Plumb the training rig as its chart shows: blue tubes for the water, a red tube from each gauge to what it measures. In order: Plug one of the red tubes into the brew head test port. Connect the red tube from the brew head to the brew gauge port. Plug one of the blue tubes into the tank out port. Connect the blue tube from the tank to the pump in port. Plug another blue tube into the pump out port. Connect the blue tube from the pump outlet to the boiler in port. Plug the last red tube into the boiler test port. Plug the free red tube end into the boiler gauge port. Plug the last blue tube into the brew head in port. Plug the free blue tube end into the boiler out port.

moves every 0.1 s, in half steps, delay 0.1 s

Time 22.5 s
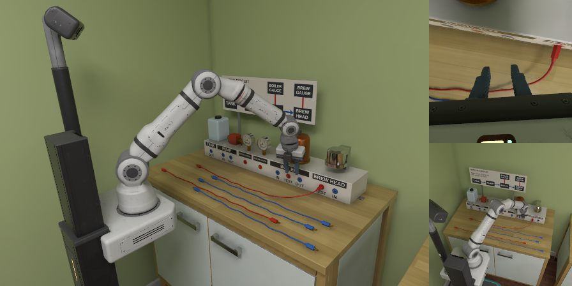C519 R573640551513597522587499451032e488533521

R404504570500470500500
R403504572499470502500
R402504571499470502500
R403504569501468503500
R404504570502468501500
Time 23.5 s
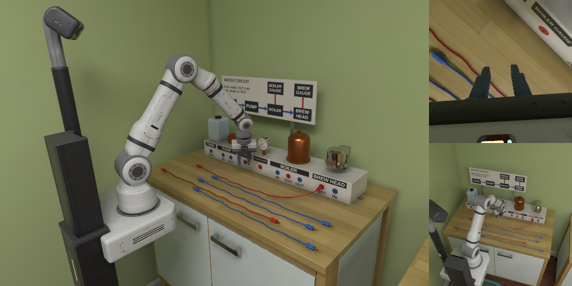C519 R524643587500597525600499504032e467522536

R408510575501470503500
R408510575500468500500
R408508575500468500500
R407510574502470501500
R407510574502470501500
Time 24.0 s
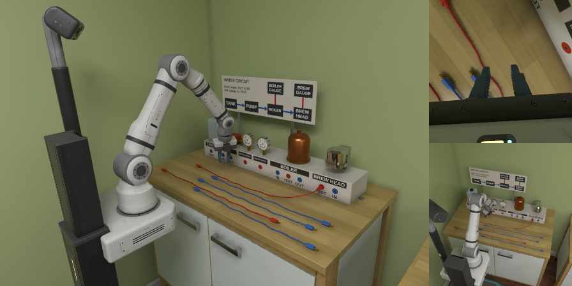C519 R501645606492597524595500530032e459523545

R408510575500470500500
R408508575500470500500
R411510572501470503500
R420508563501472503500
R434506553502478501500
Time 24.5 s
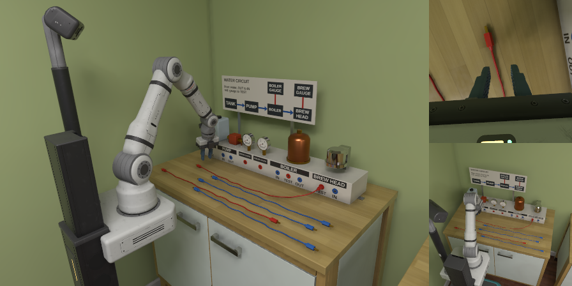C519 R478648624486597521584501554032e452525556

R452504539500486500500
R467504527500492500500
R484502514
R494500506502498501500
hold
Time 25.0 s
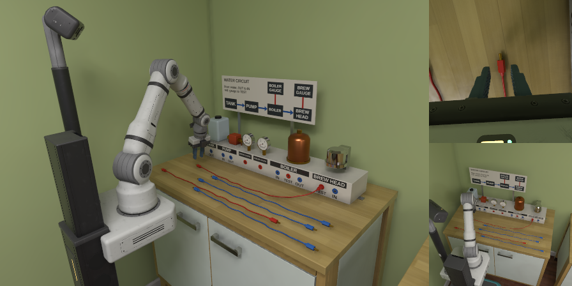C519 R471649630484597520580500560032e449527560

hold
hold
R501518498500498500500
R502538497500496500500
R502554497500496500500
R503556499
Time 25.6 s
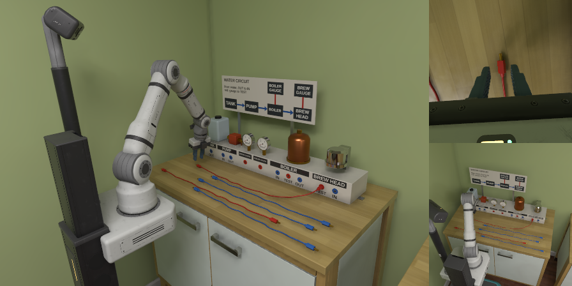C519 R471654630484597520579500561032e451530563

R501546498500498500500
R501532498
R500514500
hold
hold
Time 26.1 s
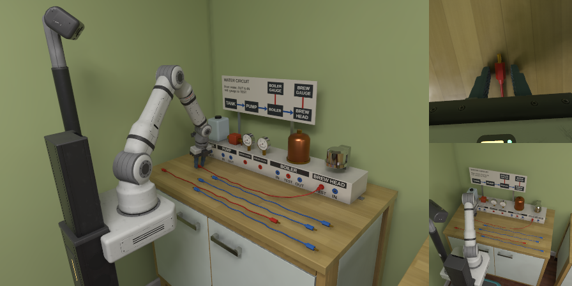C519 R471662630483597520578500562032e453534567

hold
R500500500500500500468
hold
hold
hold
hold
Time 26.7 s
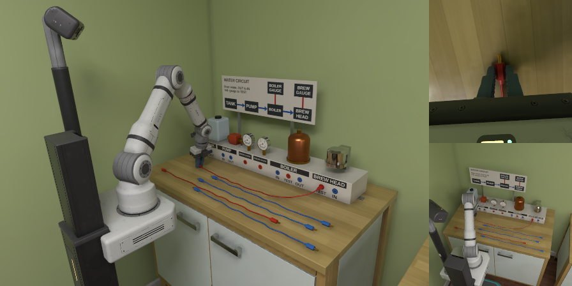C519 R471662630484597520578500562015e453534567

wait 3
R501480498500504500500
R507462497500510500500
R513450494500520500500
R518452490500530500500
R528456485500536500500
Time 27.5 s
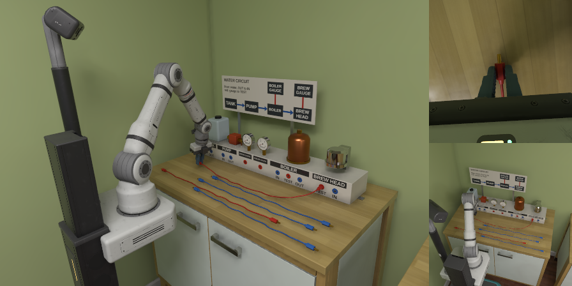C519 R473655629486597522584500555014e451529561

R537462478500538500500
R544472475500540500500
R547482473498540499500
R549490471498540499500
R550492470500538500500
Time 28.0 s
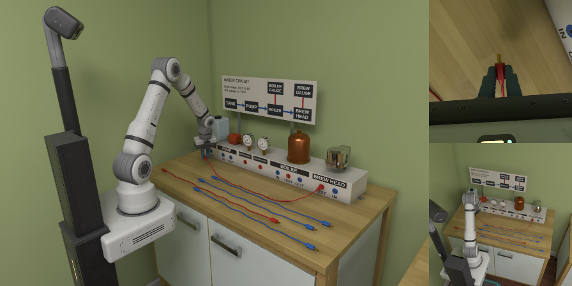C519 R483648623494597525597500523014e452524554

R550496470500538500500
R549500467500538500500
R549502467498538499500
R551502468499540497500
R550502470501540498500
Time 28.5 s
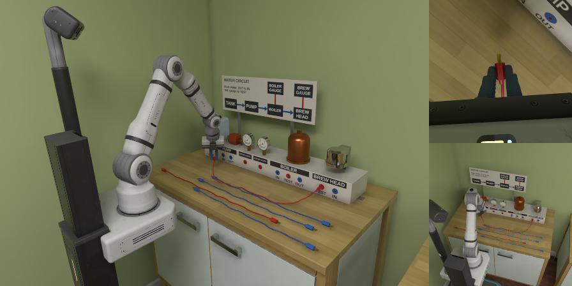C519 R494647616501597526600501493014e455523551

R550502470500540500500
R551502471500538500500
R553504472498538499500
R553508476498538499500
R553510479500538500500
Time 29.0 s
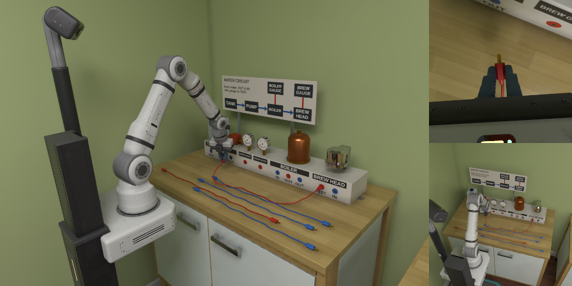C519 R509648608511597523590500456014e460524548

R553512486500538500500
R552514492501538498500
R547518501499532497500
R538518507500526500500
R528516512500516500500
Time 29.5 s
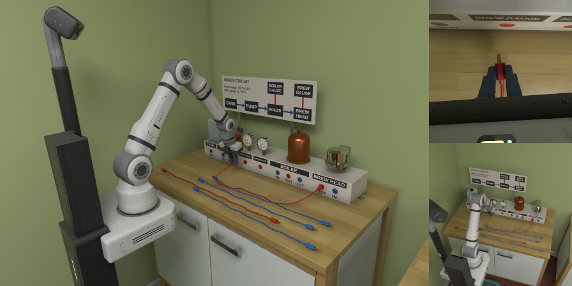C519 R520651606518597519574500433014e465527550

R520512513500508500500
R511508509
hold
hold
hold
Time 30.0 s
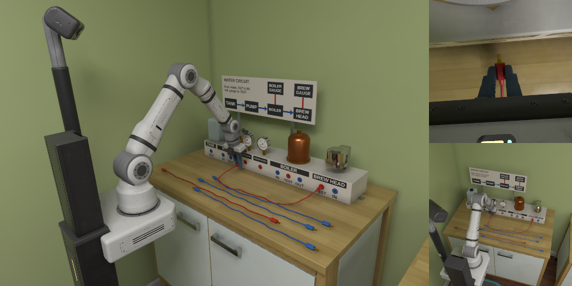C519 R525654608519597517569500427014e468531553

hold
hold
R505500503500502500500
R511498509501502498500
R513500513501502498500
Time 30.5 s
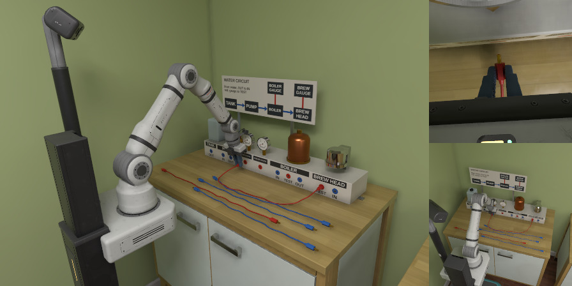C519 R526654609519597517568500427014e468532553

R513498513
R511498512500502500500
R513498510
R513500510
R513500510
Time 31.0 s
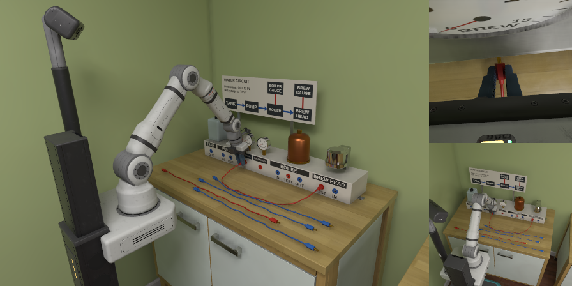C519 R529654612520597517567500426014e470534555

R513500513503500499500
R517500515504500498500
R518500516
R520500517503500495500
R524500522
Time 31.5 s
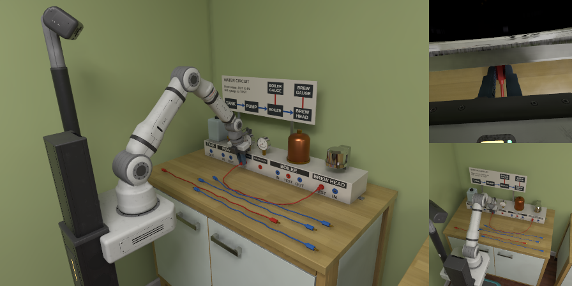C519 R530654613519597517567500426014e471535555

R527502524506500494500
R527502524
hold
hold
R513500510503500495500
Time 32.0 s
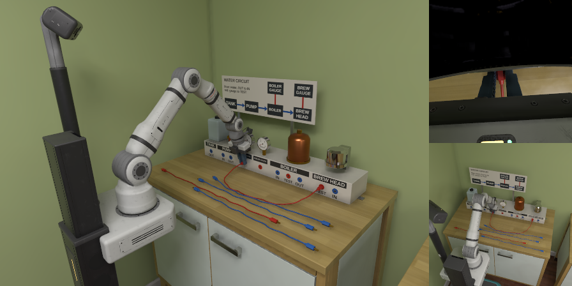C519 R531654614519597517567500426014e471536556

R503500502501500498500
R498500499
R497500498
hold
R498500499
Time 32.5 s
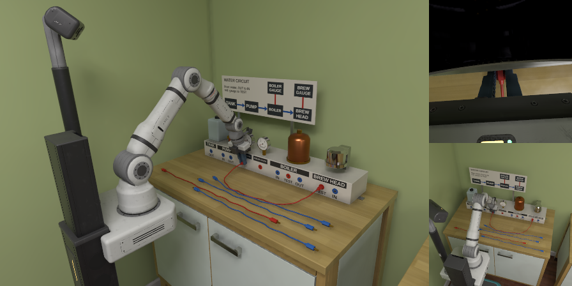C519 R531654614520596518567500426014e471535556

hold
hold
R498500499500500500518
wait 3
R500498500
hold
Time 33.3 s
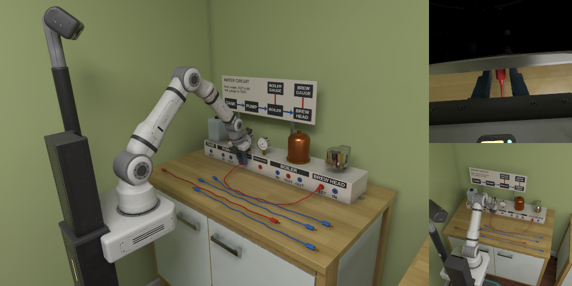C519 R531654614520596518567500426032e470535556

hold
hold
R494480494
R485460486
R473448479500492500500
R466452474500482500500
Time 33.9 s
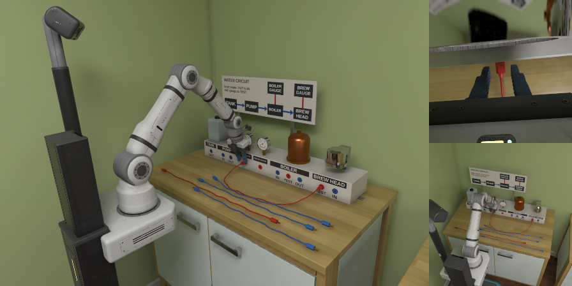C519 R529649612520596518568500426032e469532554

R467466477500470500500
R469480481500464500500
R470490484499462502500
R472494485499462502500
R471496482500460500500
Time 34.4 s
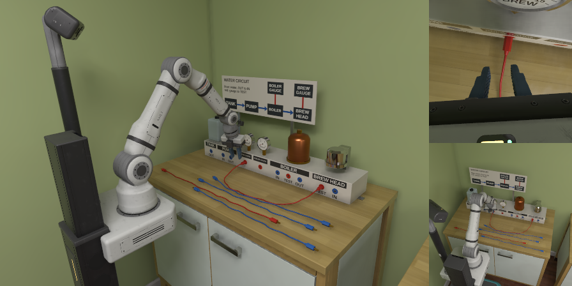C519 R520643607513596523587500451032e462524546

R471498482500460500500
R470500484500460500500
R470502484500460500500
R468504483500460500500
R469506481500460500500
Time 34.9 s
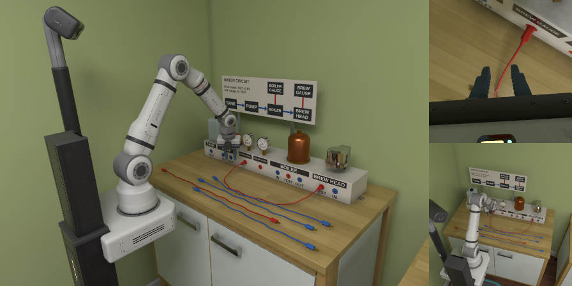C519 R513643602505596526599500483032e461522542

R468508483499460502500
R470508484499462502500
R470508484500462500500
R471508482500460500500
R471508482498460499500
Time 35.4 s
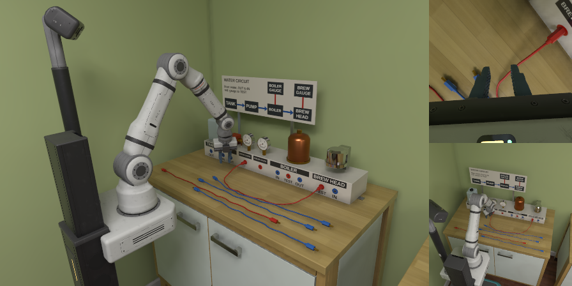C519 R505645598495596526598500518032e460521541

R471508482498460499500
R469508481500462500500
R471508482500462500500
R471508482500462500500
R471508482500462500500
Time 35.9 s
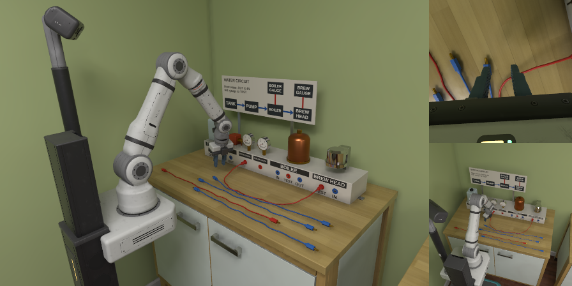C519 R498647593487597523587500550032e460520540

R475508484500466500500
R480506487499472502500
R485504490499480502500
R490504494500488500500
R493502496500494500500
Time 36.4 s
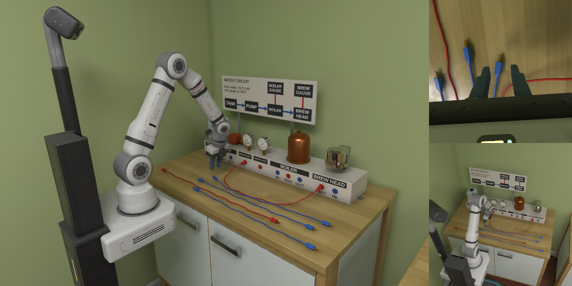C519 R493649590482597519574500568032e459520540

hold
hold
hold
R501508498500508500500
R501520494500516500500
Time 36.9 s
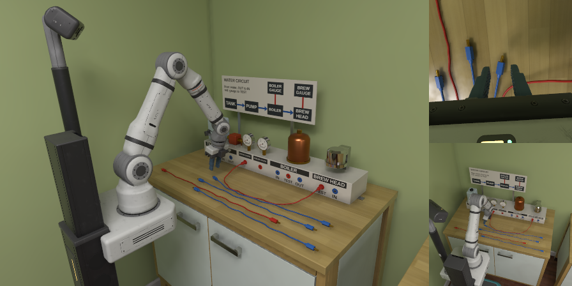C519 R493649590482597519574500567032e459520540

R503532492500526500500
R501538494500532500500
R502540497500530500500
R502538497500524500500
R501534498
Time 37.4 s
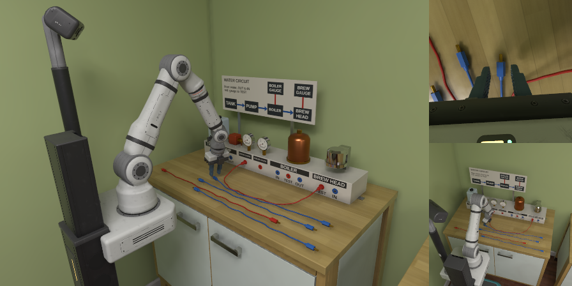C519 R493657589487597522587500550032e462522542

R501530498
R498518499
R500506500
hold
R500500500500502500500
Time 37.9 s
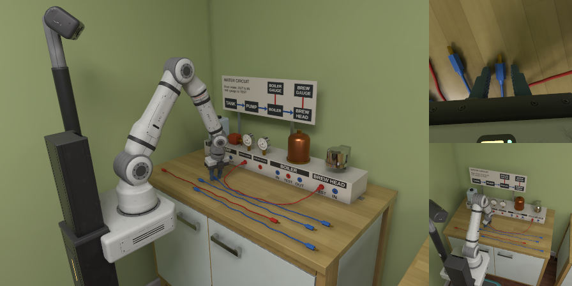C519 R493662589488597523588500547032e465525545

R500500500
hold
R500498500500500500468
hold
R500500500
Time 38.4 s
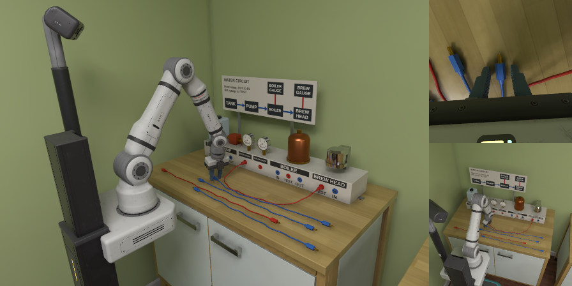C519 R493662589488597523589500546023e465525545

hold
hold
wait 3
R498478503500504500500
R498456511500510500500
R491438525501522498500
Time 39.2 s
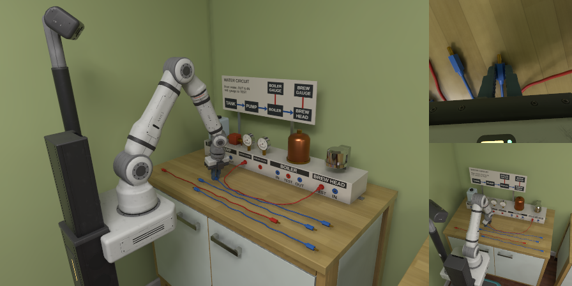C519 R493660589488597523590500544014e463523543

R485438540500532500500
R478448557500538500500
R474464568500540500500
R471480576500542500500
R467490579500542500500
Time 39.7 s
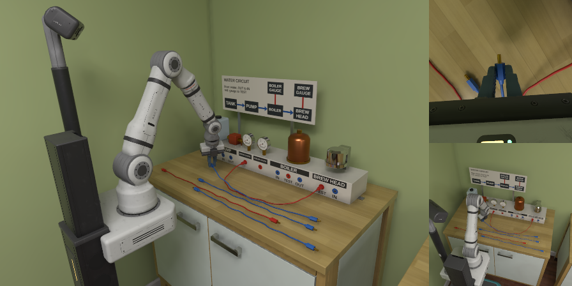C519 R489648600495597525598500520014e453519542

R467498579502542501500
R466502578502542501500
R468502577502542501500
R468502577500542500500
R468502577500542500500
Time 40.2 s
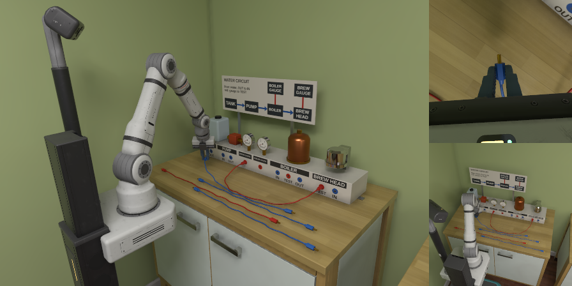C519 R481647620504597525599500484014e447521552

R468504577501542498500
R473506577503542499500
R481508580502542501500
R492512580502542501500
R503518578500542500500
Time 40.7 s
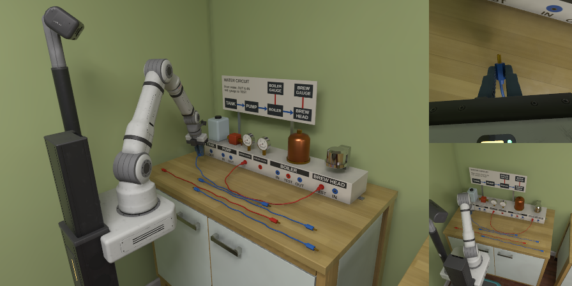C519 R474649642514597522585500447014e442530567

R515520566500536500500
R524520553502530501500
R527516536503518499500
R523514524501510498500
R513508513
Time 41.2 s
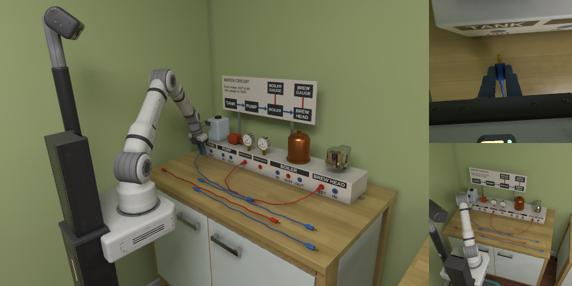C519 R479654655519597518569500427014e444540577

hold
hold
hold
hold
R507500504
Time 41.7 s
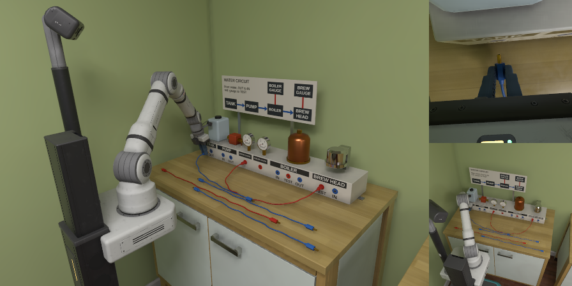C519 R480654657520596518568499427014e444540577

R513498510
R516498512502502501500
R515500514
R513498513
R511500512
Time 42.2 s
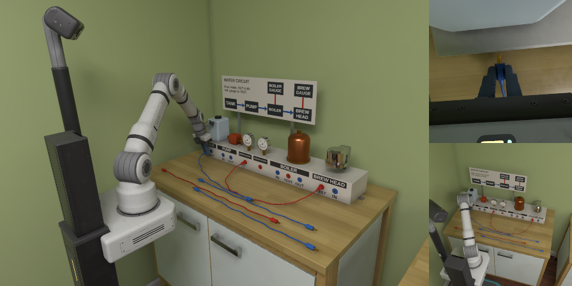C519 R483654660520596518568500426014e446543579

R513500510
R513500510
R516500512
R517500515502500497500
R518500516
